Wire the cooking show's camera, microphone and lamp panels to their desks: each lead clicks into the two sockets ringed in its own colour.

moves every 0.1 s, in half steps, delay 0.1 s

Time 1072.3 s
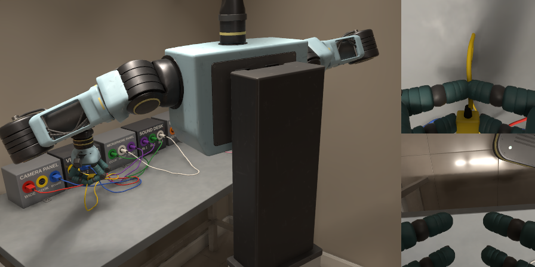C520 R561626590500600500431500427024t519480609i519520609m481520609r481480609e624543556 L407638526501600500400501491000t519504607i519495607m481485607r481515607e403571451

L380510520500388502500
L394522525500412502500
L415538530500442502500
L437548532500470502500
L457544527
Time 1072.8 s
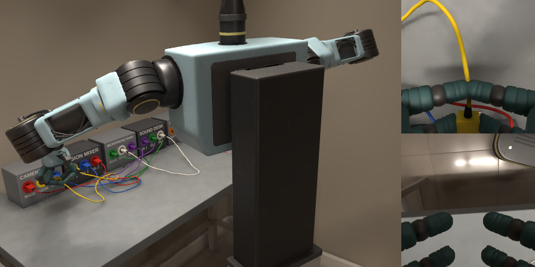C520 R561626590500600500431500427024t519480609i519520609m481520609r481480609e624543556 L383642531501600500432501427000t519504607i519495607m481485607r481515607e405574459

L476532519
hold
hold
hold
hold
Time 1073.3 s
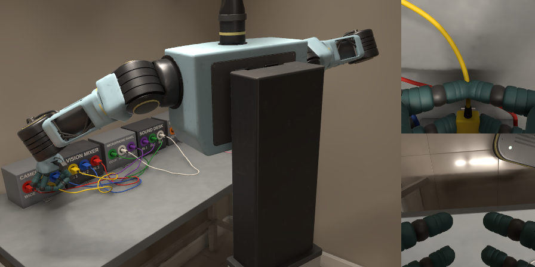C520 R561626590500600500431500427024t519480609i519520609m481520609r481480609e624543556 L377648535501600500436500423000t519504607i519495607m481485607r481515607e407576466

hold
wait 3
L502498500
hold
hold
hold
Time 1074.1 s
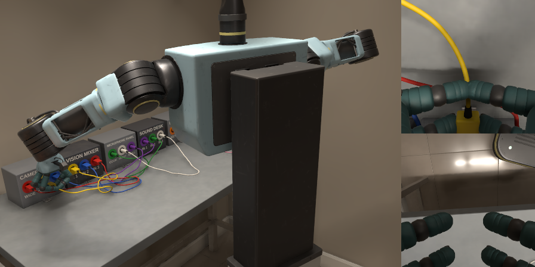C520 R561626590500600500431500427024t519480609i519520609m481520609r481480609e624543556 L377648535500600500436500423000t519504607i519495607m481485607r481515607e407576466

L494500503502498502500
L485500510502494504500
L476500519504492503500
L471500524504492503500
L471500524
L472500521
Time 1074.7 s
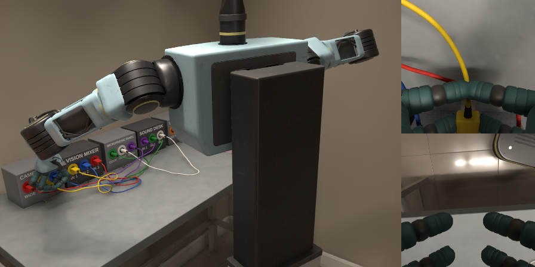C520 R561626590500600500431500427024t519480609i519520609m481520609r481480609e624543556 L374648538499600502438501421000t519504607i519495607m481485607r481515607e408576470

L476498519
L480498517500500502500m500522479
L482500514
L483500512
L485500512
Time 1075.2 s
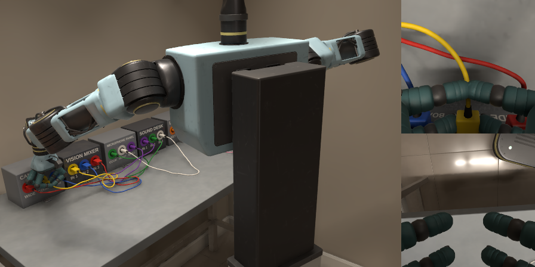C520 R562626589500600500431500427024t519480609i519520609m481520609r481480609e624543556 L370648541498600502439500421000t519504607i519495607m481485607r481515607e410576477

L489500507
hold
hold
hold
L498498500
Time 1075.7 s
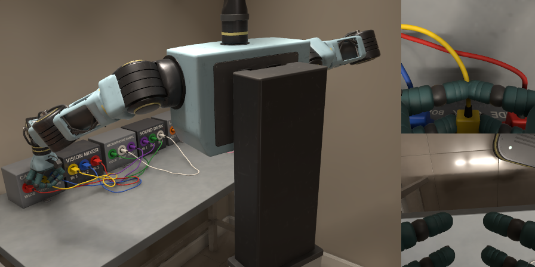C520 R562626589500600500431500427024t519480609i519520609m481520609r481480609e624543556 L369648542497600502439500421000t519504607i519495607m481485607r481515607e410575479

L503498496500500500500t500487488
Lt500493493i500513487m500517486r500483486
Lt500506499i500498498m500505496r500495496
L502498498t500515502i500485502m500495501r500505501
Lt500516503i500483503m500494502r500506502
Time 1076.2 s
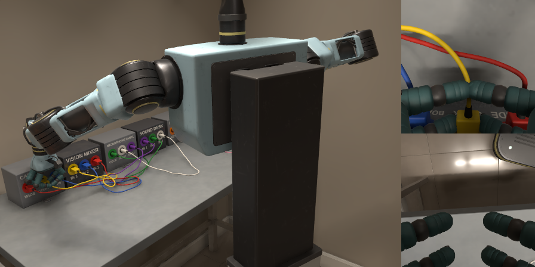C520 R561626590500600500431500427024t519480609i519520609m481520609r481480609e624543556 L369648542497600503439500421000t519508606i519494606m481484607r481516608e409576476

Lt500514503i500483503m500494502r500506502
Lt500506501i500487502m500495502r500506502
Lt500501500i500496501m500495502
L502500496i500501500m500495502
L503494494r500503501
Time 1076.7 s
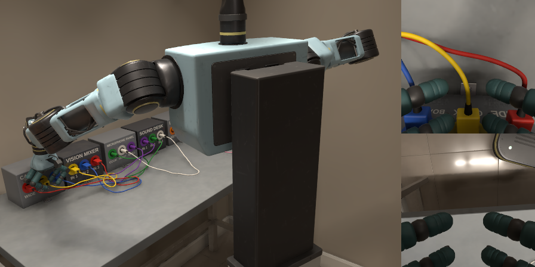C520 R561626590500600500431500427024t519480609i519520609m481520609r481480609e624543556 L369648542497600503439500421030t519522609i519476609m481480608r481521609e409576476

L507484491
L520464482498500498500r500502501e482486466
L534444468498502496500m500500501r500499500
L553436441496510497500m500502500r500498500
L568436415495520495500m500503499
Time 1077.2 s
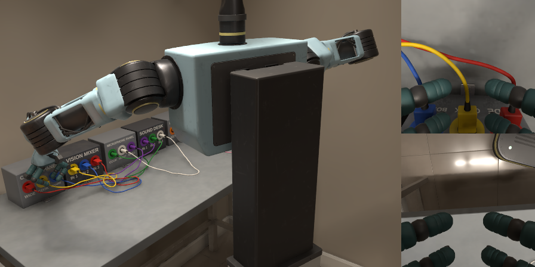C520 R561626590500600500431500427024t519480609i519520609m481520609r481480609e624543556 L373642539498600502439500421027t519521609i519479609m481476610r481523610e407574471

L582446390496534497500
L589454371498544496500
L594462358498552496500
L595466354498556496500
L594468356498558496500
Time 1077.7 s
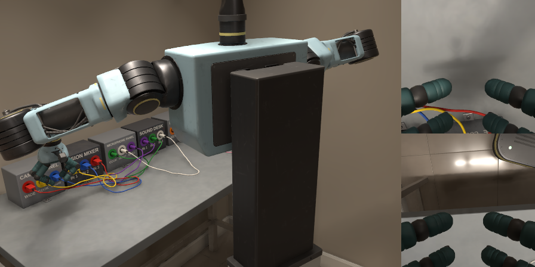C520 R561626590500600500431500427024t519480609i519520609m481520609r481480609e624543556 L389632517498600501421499439027t519521609i519479609m481479609r481522609e402566444

L590470362498556496500
L577474386498546496500
L558480413498534496500
L536488447
L517494474498510498500
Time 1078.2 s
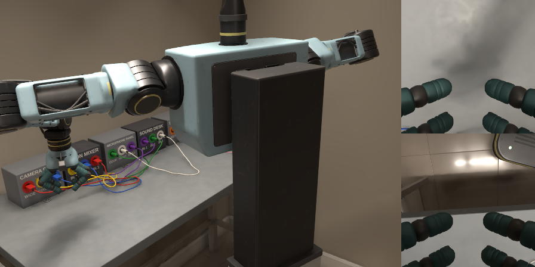C520 R561626589500600500431500427024t519480609i519520609m481520609r481480609e624543556 L404627493499600501405499468027t519521609i519479609m481479609r481522609e407546422

hold
hold
hold
hold
hold
